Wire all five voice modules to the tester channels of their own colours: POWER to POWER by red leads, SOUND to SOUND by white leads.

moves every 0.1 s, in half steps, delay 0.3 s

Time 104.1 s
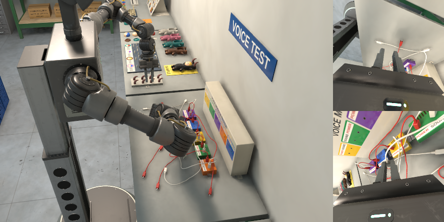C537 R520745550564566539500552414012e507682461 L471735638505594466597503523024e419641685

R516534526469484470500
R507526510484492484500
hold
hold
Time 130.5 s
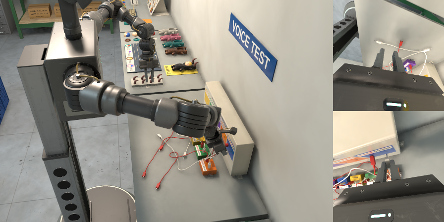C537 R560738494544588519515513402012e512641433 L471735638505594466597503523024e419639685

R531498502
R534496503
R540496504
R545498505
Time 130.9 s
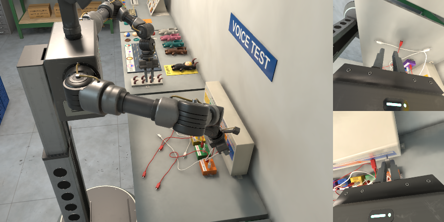C537 R563739495543588519515513402012e513642434 L471735638505594466597503522024e419639685

R542498504
R537498503
R517498500
R496498498e496492483
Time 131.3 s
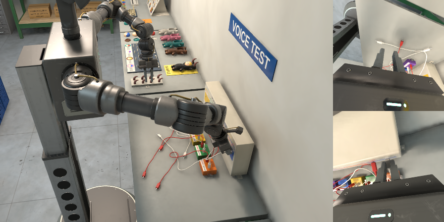C537 R565739495541589519515513402012e513642436 L470735638505594466597503522024e419639685

R490498497
hold
hold
hold
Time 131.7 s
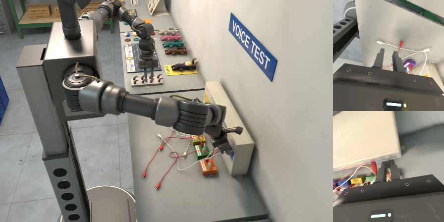C537 R565739495543588519515513402012e513642435 L471735638505594466597503523024e419639685

R493496497
R493496497498500501512
hold
R494496499500500500500
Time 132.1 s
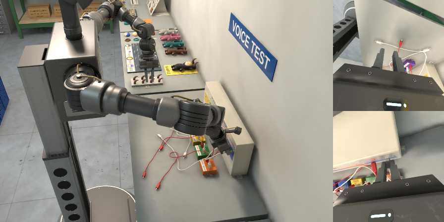C537 R565739495544588519515513402012e513642435 L471735638505594466597503523024e419639685

hold
R496490501
R490468500
R481460511
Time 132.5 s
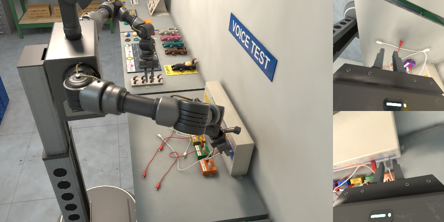C537 R564738495544588518514513402024e513641435 L471735638505594466597503522024e419639685

R475470530
R469492546
R473506551
R482524540
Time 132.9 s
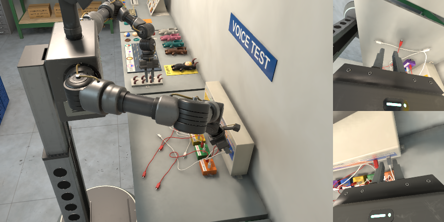C537 R563735495544588518514513402024e513638433 L472735638505594466597503522024e419639685

R496540522
R500542507
R502524499
Re501498504
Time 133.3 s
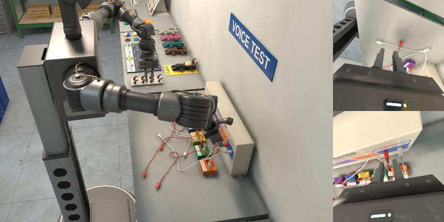C537 R557733503544588518515513402024e515639440 L471735638505594466597503523024e419639685

hold
R500498503500500500476
hold
R500500500
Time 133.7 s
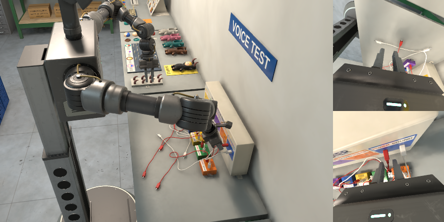C537 R557740505544588518514513402024e515643442 L471735638505594466597503523024e419639685

hold
hold
hold
R504500499
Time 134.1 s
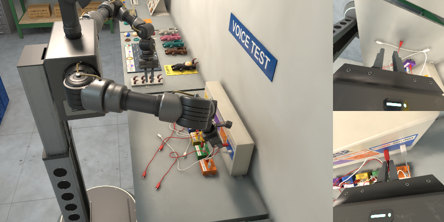C537 R557739505544588518514513402006e515642442 L471735638505594466597503522024e420639685

R513500501
R524500503
R535498505
R541498506
